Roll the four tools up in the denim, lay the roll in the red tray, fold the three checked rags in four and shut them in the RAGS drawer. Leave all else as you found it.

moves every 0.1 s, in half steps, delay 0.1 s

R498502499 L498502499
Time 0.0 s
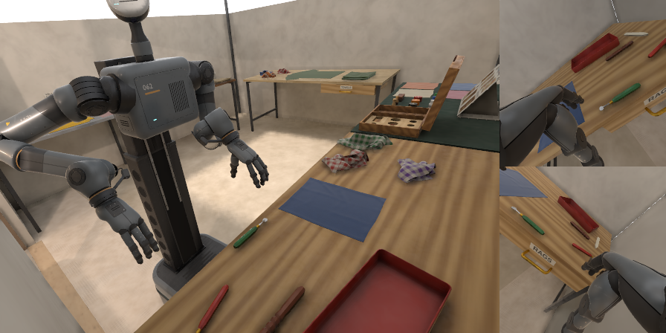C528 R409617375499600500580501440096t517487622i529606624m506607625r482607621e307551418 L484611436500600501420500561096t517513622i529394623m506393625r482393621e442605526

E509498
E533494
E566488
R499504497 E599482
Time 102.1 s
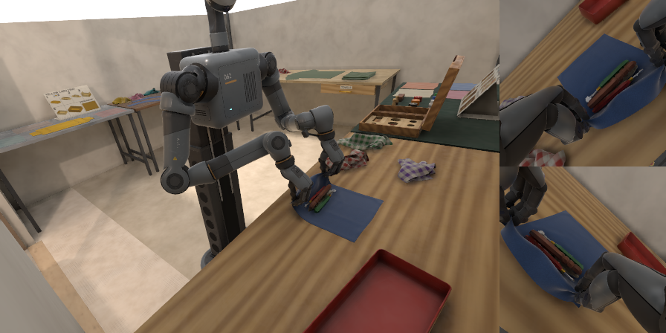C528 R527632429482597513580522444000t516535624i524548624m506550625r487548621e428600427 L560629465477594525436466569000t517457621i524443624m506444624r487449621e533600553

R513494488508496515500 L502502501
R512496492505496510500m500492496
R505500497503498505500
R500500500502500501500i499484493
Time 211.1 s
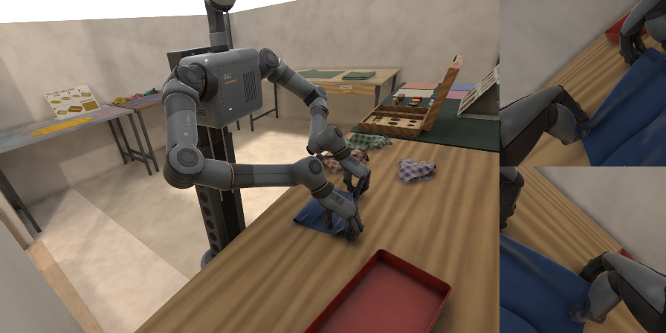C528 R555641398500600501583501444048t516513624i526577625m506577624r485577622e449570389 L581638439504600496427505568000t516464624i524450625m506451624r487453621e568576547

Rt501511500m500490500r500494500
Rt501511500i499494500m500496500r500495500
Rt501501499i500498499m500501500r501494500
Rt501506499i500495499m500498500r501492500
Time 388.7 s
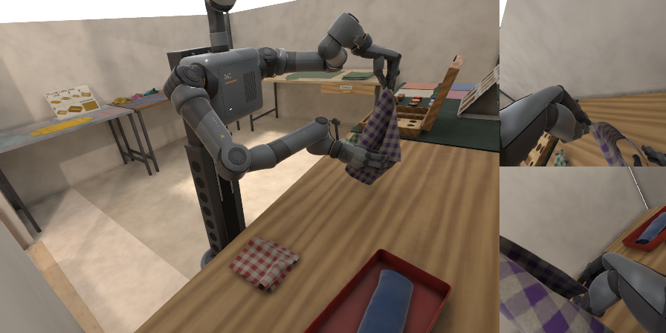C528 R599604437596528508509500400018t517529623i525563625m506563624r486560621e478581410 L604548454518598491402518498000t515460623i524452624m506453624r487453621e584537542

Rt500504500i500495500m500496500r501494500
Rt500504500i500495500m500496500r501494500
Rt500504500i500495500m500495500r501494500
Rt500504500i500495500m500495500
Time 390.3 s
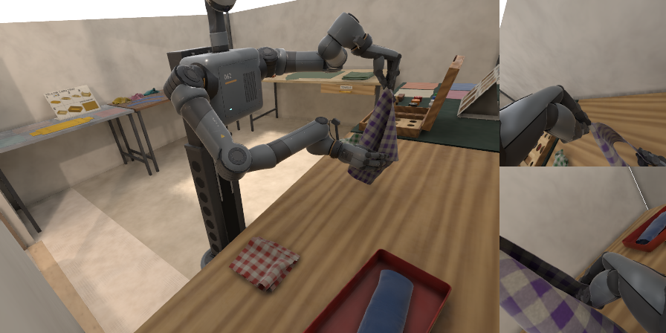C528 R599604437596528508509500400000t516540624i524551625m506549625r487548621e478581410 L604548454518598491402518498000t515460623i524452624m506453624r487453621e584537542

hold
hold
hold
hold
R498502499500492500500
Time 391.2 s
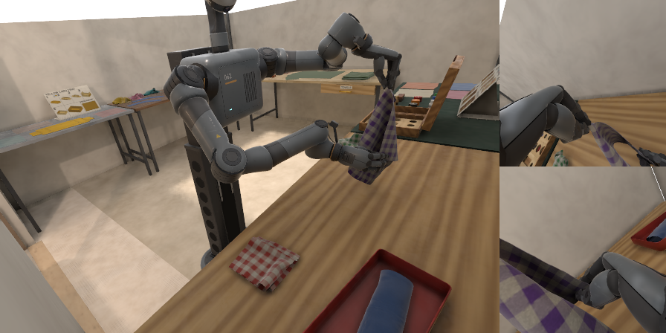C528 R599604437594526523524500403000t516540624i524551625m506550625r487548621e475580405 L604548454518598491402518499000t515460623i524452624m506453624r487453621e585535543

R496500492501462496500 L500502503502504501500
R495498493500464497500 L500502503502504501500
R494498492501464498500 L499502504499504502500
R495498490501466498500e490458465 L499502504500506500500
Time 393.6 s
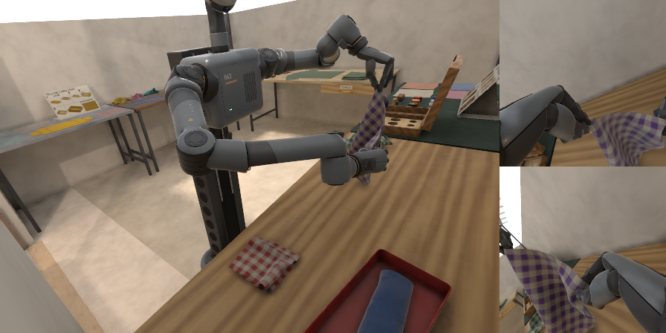C528 R583593428527529592596500472000t515541623i524552625m506551626r487548621e461559385 L600550460510599492408513538000t515460623i524452624m506453624r487453621e581535560

R472474492471492507500 L493510512504518501500
R472474492469494508500 L493510512504518501500e491486524
R471472491467494509500 L492510509503518503500
R471472491467494509500 L491510508503516503500
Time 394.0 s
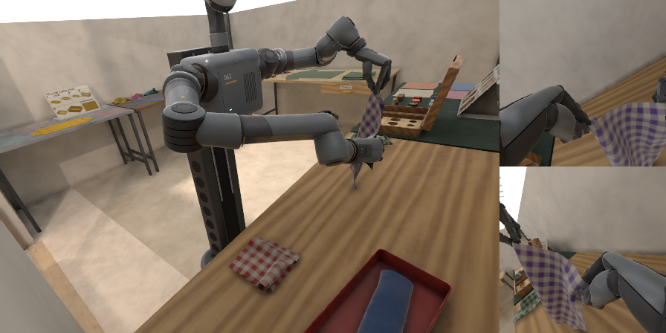C528 R577588426520550584597500476000t515541623i524552625m506551626r487548621e459542379 L599552463509599493414511551000t515460623i524452624m506453624r487453621e578533566

R472474492467496509500 L491510511503514500500
R474476497468498507500 L492510509502514501500
R476476498472498505500 L492510506503512503500
R477476499474500507500 L492510506503510503500
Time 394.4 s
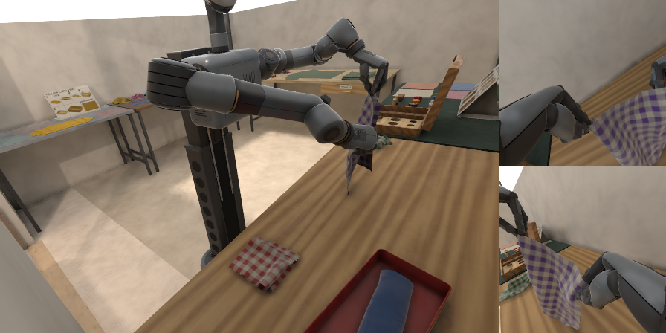C528 R571582424515569570598500479000t515541623i524552625m506550626r487548621e458519378 L597554465507600494420509560000t515460623i524452624m506453624r487453621e576532571

R480478496476502506500 L492510506502508501500
R483480496478504505500e509402536 L493510505500508503500
R482484500479504506500 L492510504500508503500
R479482503481504507500 L493510505502506501500
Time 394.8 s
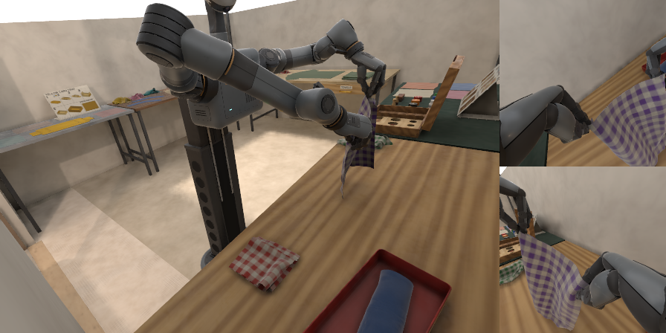C528 R567577422514581557597500477000t515541623i524552625m506550626r487548621e459498384 L595556466505600495424507565000t515460623i524452624m506453624r487453621e575531573

R478482495479506506500 L492510504502506501500
R480478496478508505500 L492510501503508503500
R480478499476510506500 L490512502503508503500
R480478502475512508500 L490512502502506501500
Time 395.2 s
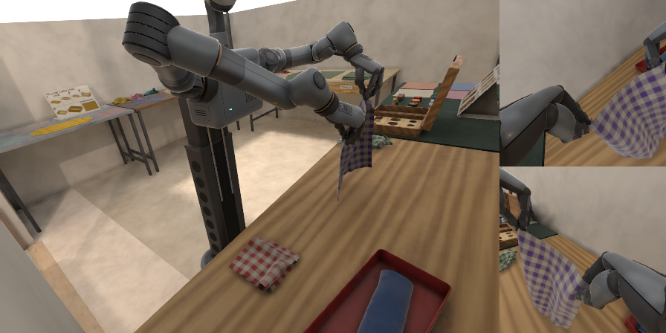C528 R562573421512590542596500472000t515541623i524552625m506550626r487548621e453497384 L594558466503600497428505569000t515459623i524452624m506453624r487453621e574530575

R482478503475512508500 L492512504502506501500
R482480500478514508500 L490512502503506503500
R482480500479516509500 L489512501503504503500
R482478500478516510500 L490512499502504501500
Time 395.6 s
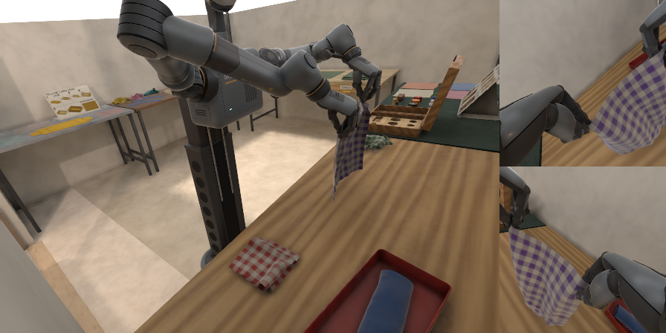C528 R559569421511596527593500463000t515541623i524552625m506550625r487548621e450493385 L592560467502600498430503572000t515459623i524452624m506453624r487453621e573530576

R483480501477516512500 L492512501500504503500
R486482504481516510500 L492512501502502504500
R489486504485514508500 L492510501
R494492500489510507500 L496508499
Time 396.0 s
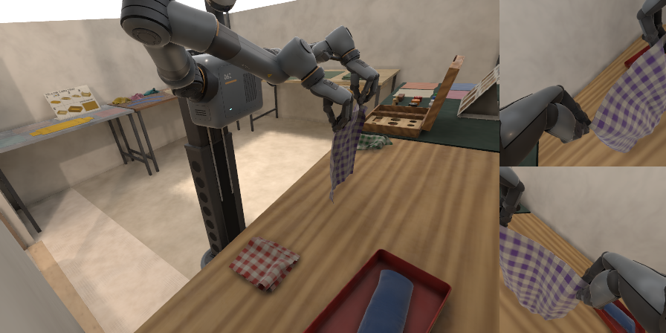C528 R555563421506599509587500451000t515541623i524552625m506550625r487548621e452487389 L589562467500600499432500573000t515459623i524452624m506453624r487453621e573531576

R497498500
hold
hold
hold
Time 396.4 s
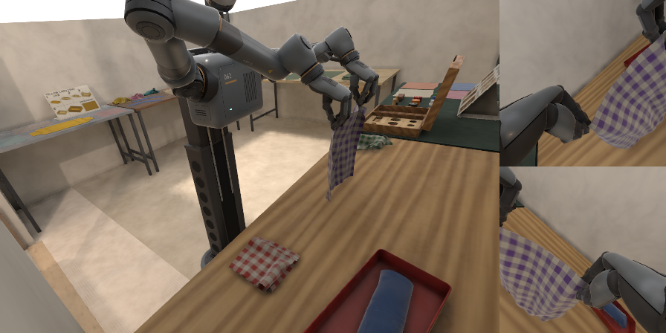C528 R554563421504600506585500448000t515541623i524552625m506550625r487548621e454485390 L589563467500600500432500573000t515459623i524452624m506453624r487453621e573531576

hold
hold
hold
hold
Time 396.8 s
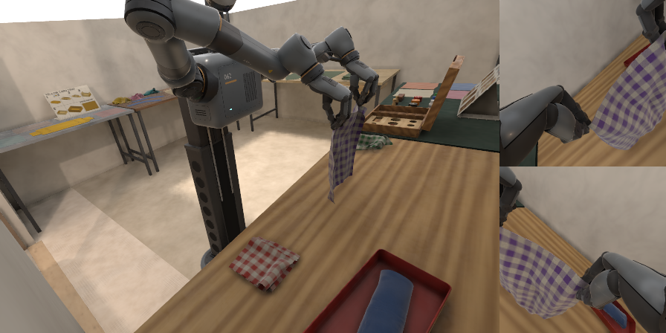C528 R554563421503600506586500448000t515541623i524552625m506550625r487548621e454485390 L589563467500600500432500573000t515459623i524452624m506453624r487453621e573531576

hold
hold
hold
hold
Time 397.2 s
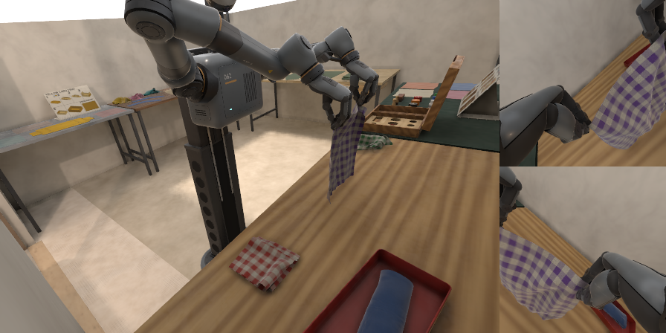C528 R554563421503600506586500448000t515541623i524552625m506550625r487548621e454485390 L589563467500600500432500573000t515459623i524452624m506453624r487453621e573531576

hold
hold
hold
hold
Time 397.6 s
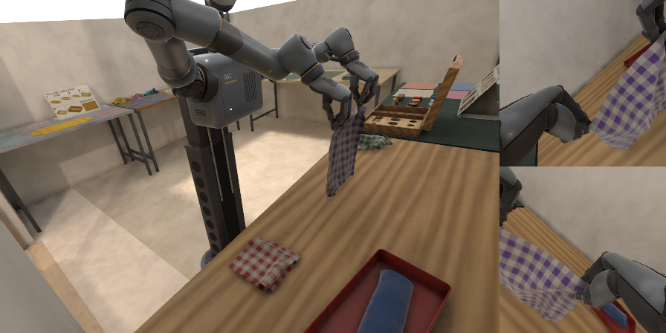C528 R554563421503600506586500448000t515541623i524552625m506550625r487548621e454485390 L589563467500600500432500573000t515459623i524452624m506453624r487453621e573531576

hold
hold
hold
hold
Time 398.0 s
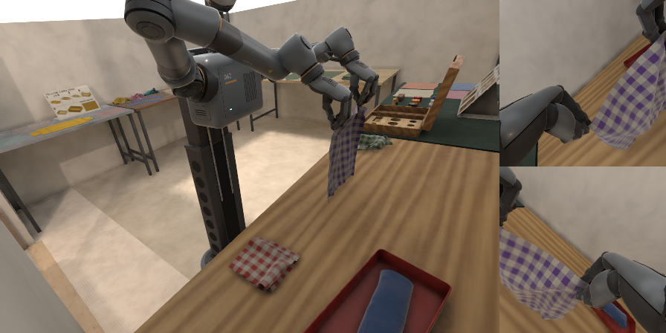C528 R554563421503600506586500448000t515541623i524552625m506550625r487548621e454485390 L589563467500600500432500573000t515459623i524452624m506453624r487453621e573531576

hold
hold
hold
hold
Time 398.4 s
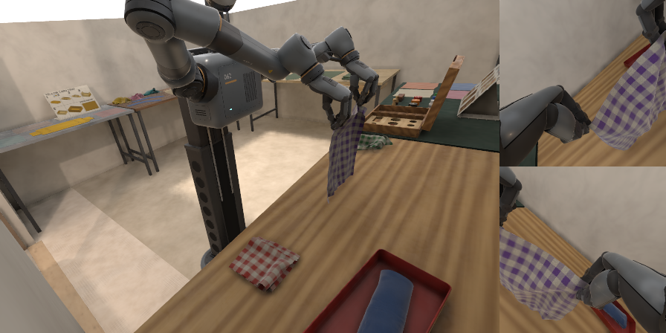C528 R554563421503600506586500448000t515541623i524552625m506550625r487548621e454485390 L589563467500600500432500573000t515459623i524452624m506453624r487453621e573531576

hold
L499502502498494499500
R500502500500498500500 L499502502497486497500
R501502498500498497500 L500502500498478496500
R501502498500498497500 L500500497497472495500
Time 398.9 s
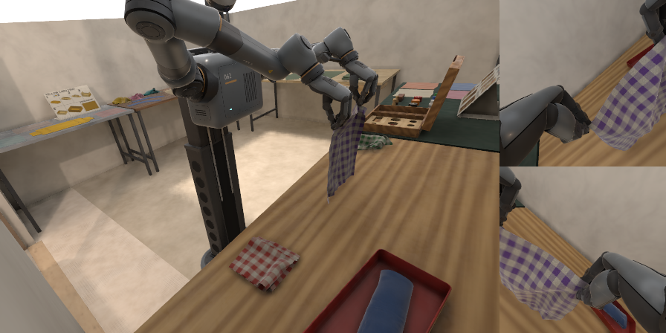C528 R554563421503600506586500449000t515541623i524552625m506550625r487548621e454485390 L589563467501600498428502570000t515459623i524452624m506453624r487453621e573531576

R500502497498496499500 L500500497495468493500
R500502500498496499500 L498502499495468493500
R500502500500498497500 L499502502497468495500
R500502500498498496500 L500502500498468493500
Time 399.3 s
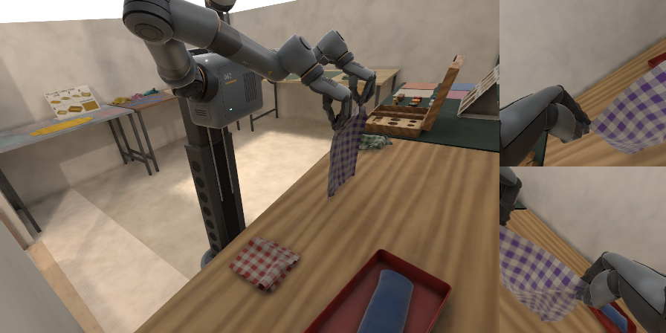C528 R554563420505600505587498451000t515541623i524552625m506550625r487548621e453486390 L589563467506600496415507552000t515460623i524452624m506453624r487453621e576534571

R500502500497496497500 L498502499498468493500
R500504500498496499500 L498502499496468492500
R501502498 L500502497498468493500
R500502500500498497500 L500502497499468492500
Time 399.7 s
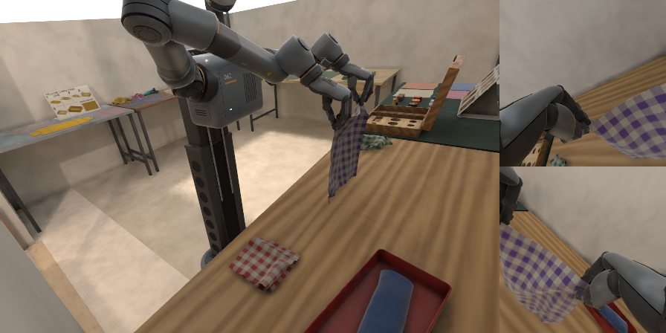C528 R554563420507600504588496453000t515541623i524552625m506550625r487548621e452487389 L589562467512599496405512530000t515460623i524452624m506453624r487453621e579538564

R500500500500496497500 L498502499499470492500
R498502499500496497500 L498502499501470493500e513498456
R501502498497496497500e496496502 L498504496501468493500e515448460
R501502498 L498504496501468493500e516406466
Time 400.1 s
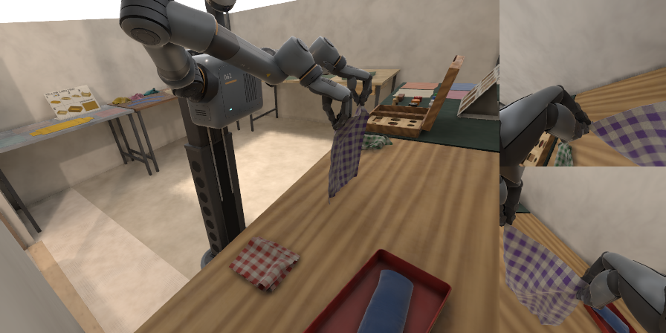C528 R555563420508600504589495454000t515541623i524552625m506550625r487548621e451487389 L589563466517598498402517510000t515460623i524452624m506453624r487453621e582540554

R500500500500498497500 L500502500501468493500e507388467
R500502500500496497500 L502502501501470493500e498394462
L501500498502474494500e495416462
L500500500501482496500e493446471
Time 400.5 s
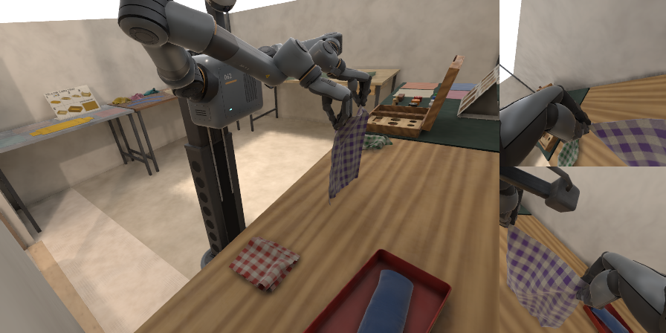C528 R555563420510599503590492457000t515541623i524551625m506550625r487548621e451487389 L590563466524597504404524484000t515460623i524452624m506453624r487453621e584519546

L500500500500490497500
R500502500498500499500
hold
R499502502
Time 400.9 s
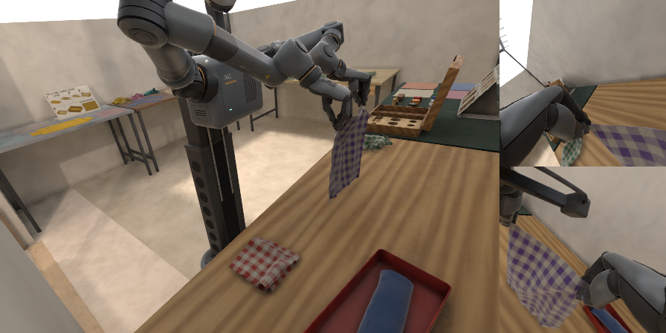C528 R555563420510599502590492457000t515541623i524551625m506550625r487548621e451487389 L590563466525597506407526475000t515460623i524452624m506453624r487453621e583512542

hold
L500502500
hold
hold
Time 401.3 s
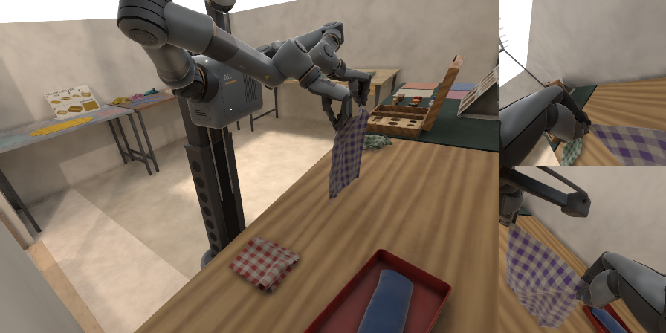C528 R555563420511599502590491457000t515541623i524551625m506550625r487548621e451487389 L590563466525597506407526475000t515460623i524452624m506453624r487453621e583512542

hold
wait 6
Lt505477490i499513494m500505497r500499500
Lt504490495i500502498m500497499r499492501
Lt502505500i501489501m500492499r499487501
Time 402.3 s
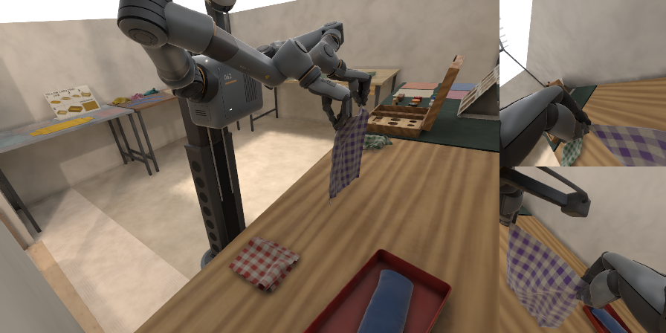C528 R555563420511599502590491457000t515541623i524551625m506550625r487548621e451487389 L590563466525597506407526476000t515460623i524452624m506453624r487453621e583512542

Lt502512501i501484501m500487501r499483501
Lt503514501i502483500m500490500r499489500
Li501490500m500490501
Lt500503500i500497500
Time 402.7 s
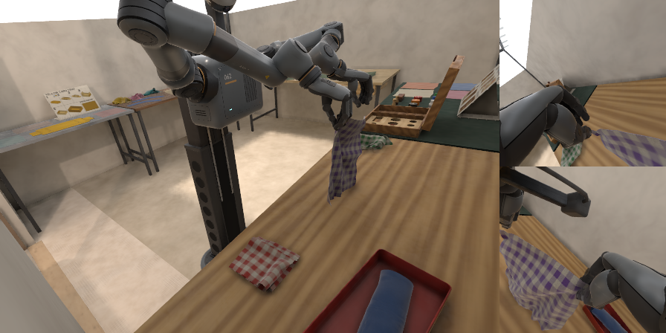C528 R555563420511599502590491457000t515541623i524551625m506550625r487548621e451487389 L590563466525597506407526475013t517469623i525438625m506441624r486436622e583512542

hold
hold
Li500501500
hold
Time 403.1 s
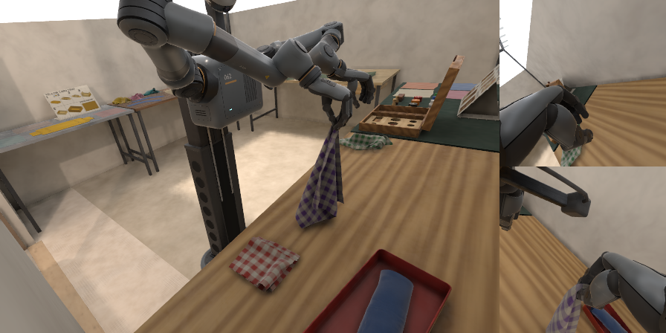C528 R555563420511599502590491457000t515541623i524551625m506550625r487548621e451487389 L590563466525597506407526475021t517472623i525434625m506435625r486435621e583512542

hold
R502500501 L502502504499508502500t500502500i500498500m500497500r500497500
R503498500 L504502511497516503500t500508500i501492500m500492500r499492500
R503494503497500500500 L506502518495524503500t500509500i501490500m500490500r499491500
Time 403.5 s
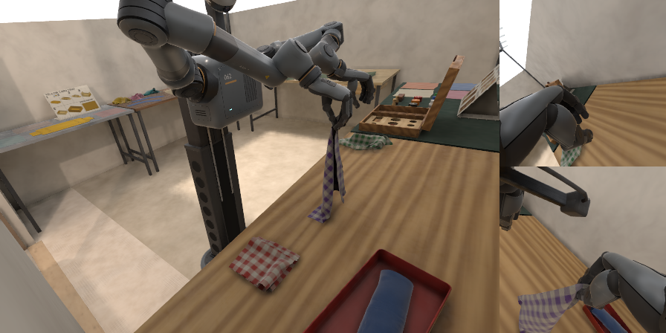C528 R555563420511599502590491457000t515541623i524551625m506550625r487548621e451487389 L590563466525597505406525478021t517472623i525435625m506434625r486434621e583512544

R505494504496500499500 L506502518492530504500t500507500m500493500e491534576
R505496504 L499502507495528503500i500497500e500588552
R504498501 L499504502496520502500e504624529
R504498498499500502500 L509502511495510503500e492638528
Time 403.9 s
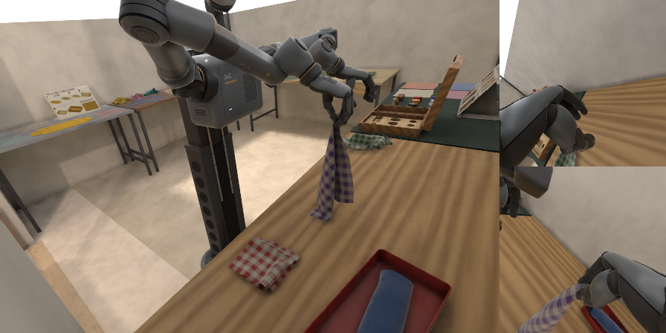C528 R556561420511599500590490457000t515541623i524551625m506550625r487548621e452487389 L590562469523597497403523496039t517481623i526425625m506425625r485425621e582520556

R504498498497500500500 L511502515495506503500e485614524
L507502514496506502500e483588517
R502498504 L504502511494510500500e477588512
R506492502497500500500 L506504515490518502500e451632508
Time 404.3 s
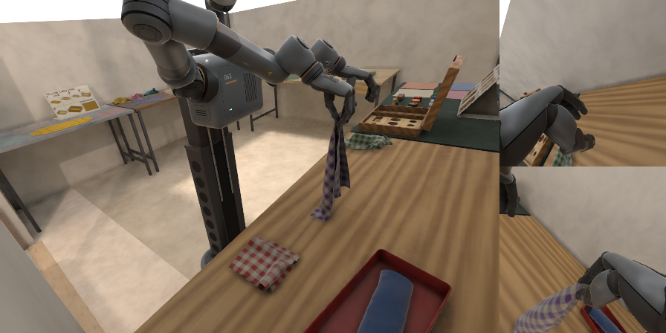C528 R557561420511599499590490458000t515541623i524551625m506550625r487548621e452486390 L592563471520598492402520502039t517481623i526425625m506425625r485425621e579544561

R509492502494500500500 L509510521486524507500e419672500
R512490505494500500500 L515516529482524509500e387684478
R515486507494500500500 L518522531481524507500e366668455
R516486506493502499500 L517530530479524509500e358636438
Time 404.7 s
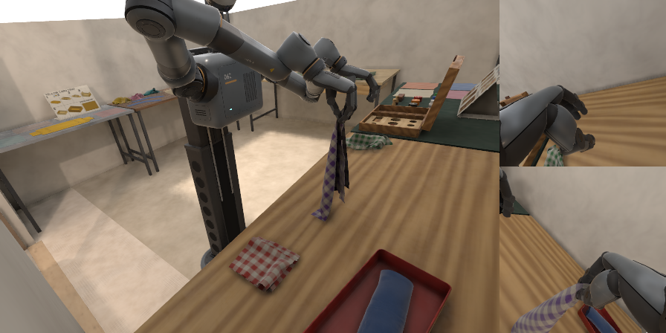C528 R558558421511599496590489458000t515541623i524551625m506550625r487548621e454484391 L594564474513597480403517516039t517481623i526425625m506425625r485425621e563577560

R515486504493502499500 L515534529477524512500e371596439
R516486506494500500500 L515538526477524512500e399558467
R519486505493500502500 L512540523476522513500
R519488505492502501500 L512540520474522515500
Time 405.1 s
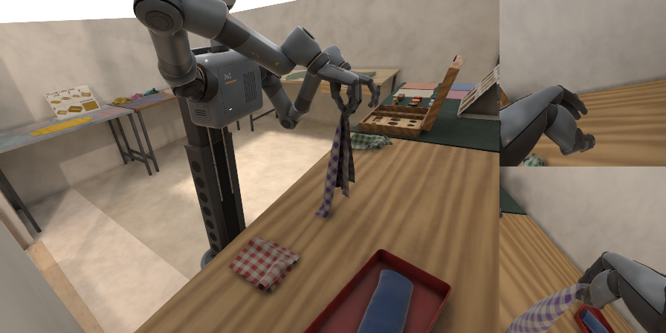C528 R562555422511599492590487458000t515541623i524551625m506550625r487548621e458482394 L597570480500593463406513532039t517481623i526425625m506425625r485425621e536599550

R519488505493502499500 L511540517474520515500
R517488504493500499500 L507538511477520515500
R514490502494500500500 L503536503477520518500
R514492502496500499500 L503536500477518518500e488504505
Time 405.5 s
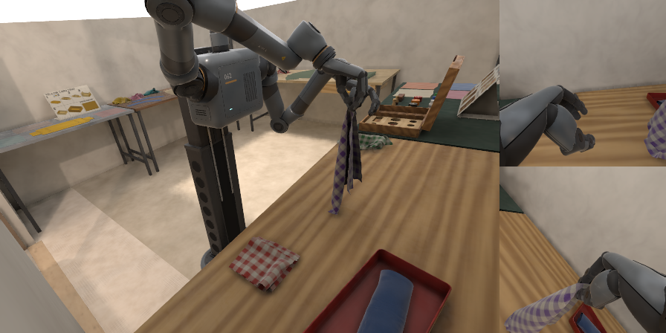C528 R566552423510598486589485458000t515541623i524551625m506550625r487548621e463480396 L598578484482583447411509544039t517481623i526425625m506425625r485425621e526602550

R514492502496500499500 L501538498477518518500e489502509
R516490503493502499500 L500540497478516520500e493498515
R516490503493502499500 L497540495478516520500e495496519
R514492502494500500500 L496542492478516520500e495500509
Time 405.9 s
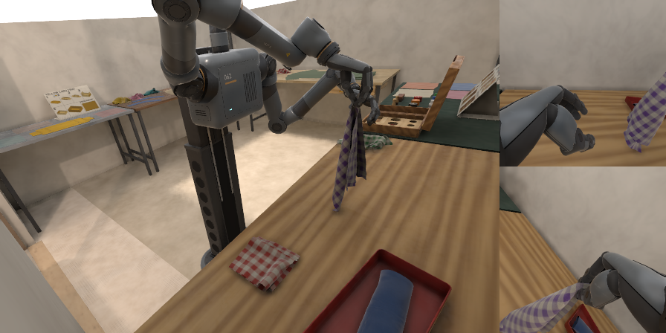C528 R569549423510598482589483458000t515541623i524551625m506550625r487548621e466479399 L598586483464569438417505555039t517481623i526425625m506425625r485425621e524603552

R513494500496500499500 L493544489478514523500e495502496
R513494500496500499500 L490546484477514525500e496500499
R514494499494502498500 L489546483478512523500e499498510
R513496500 L490538487483510520500
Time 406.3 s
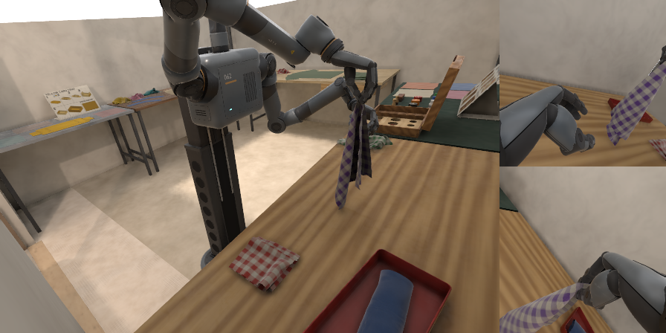C528 R572547423511597478589481458000t515541623i524551625m506550625r487548621e469478401 L596594480446550433423502563039t517481623i526425625m506425625r485425621e523603553

R509498502497500500500 L492526491488506514500
L495514493494502508500
hold
hold
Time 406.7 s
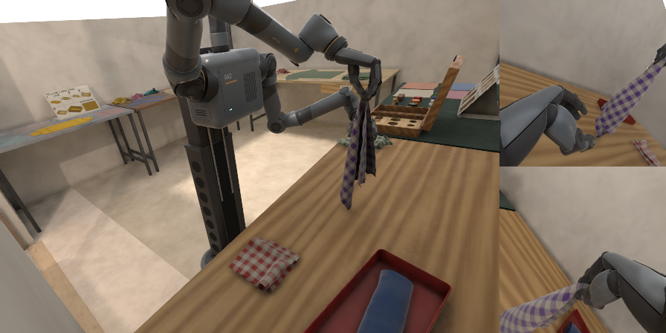C528 R575546423511596476589480458000t515541623i524551625m506550625r487548621e470477402 L594599478438537431426500567039t517481623i526425625m506425625r485425621e522603553

hold
hold
hold
hold
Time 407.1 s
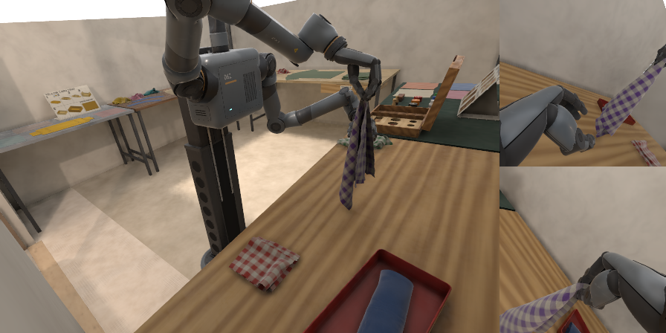C528 R574546423511596476589479458000t515541623i524551625m506550625r487548621e470477402 L594599478438537431426500567039t517481623i526425625m506425625r485425621e522603553

hold
hold
hold
hold
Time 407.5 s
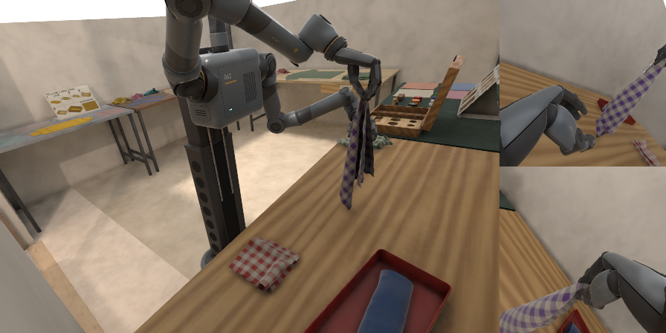C528 R574546423511596476589480458000t515541623i524551625m506550625r487548621e470477402 L594599478438537431426500567039t517481623i526425625m506425625r485425621e522603553

hold
hold
hold
hold
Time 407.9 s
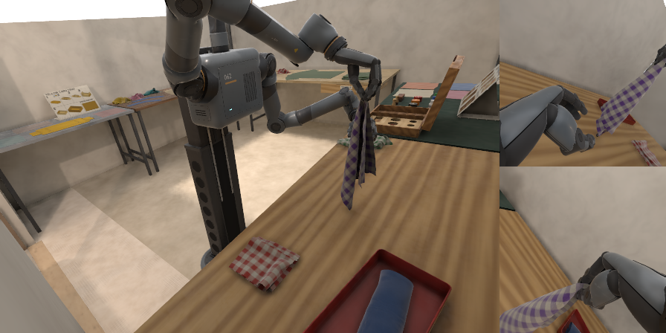C528 R574546423511596476589480458000t515541623i524551625m506550625r487548621e470477402 L594599478438537431426500567039t517481623i526425625m506425625r485425621e522603553

hold
hold
hold
hold
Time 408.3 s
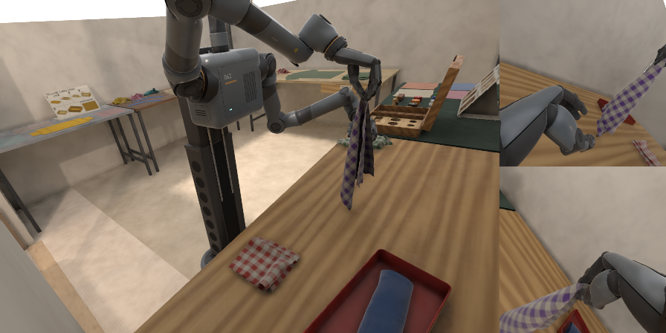C528 R574546423511596476589480458000t515541623i524551625m506550625r487548621e470477402 L594599478438537431426500567039t517481623i526425625m506425625r485425621e522603553

hold
hold
hold
hold
hold
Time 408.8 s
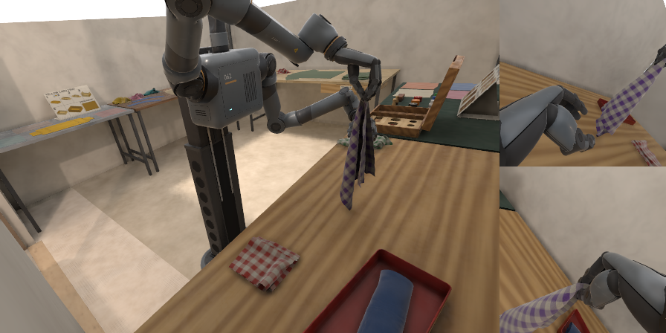C528 R574546423511596476589480458000t515541623i524551625m506550625r487548621e470477402 L594599478438537431426500567039t517481623i526425625m506425625r485425621e522603553

hold
hold
hold
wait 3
R497502503500494500500 L501504498500502500500
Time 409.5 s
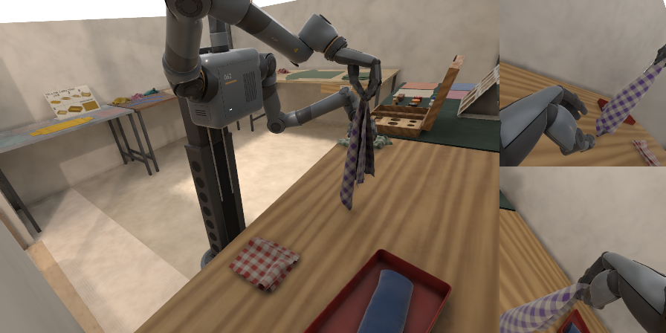C528 R574546423511596476589480458000t515541623i524551625m506550625r487548621e470477402 L594599478438537431426500567039t517481623i526425625m506425625r485425621e522603553

R493502505500486497500 L500504497500504500500
R489502504501476496500 L500506497500504500500
R488502505503470497500 L498506496499506502500
R488500505503468497500 L500506494499506502500
